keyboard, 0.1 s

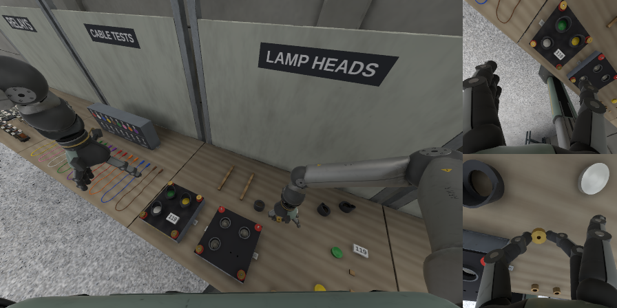R 227 738 278, 0 100 -1, 100 0 -10, 20, tips 0 -21 145, 23 85 143, 0 16 147, -23 84 142. L -384 410 286, 0 100 -1, 98 0 18, 126, tips 0 76 145, 23 -74 147, 0 -74 147, -23 -74 147. Base. Camera 801, 0 73 69, 100 0 0

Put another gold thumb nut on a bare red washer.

R> a24 r5 w2 q6 x15
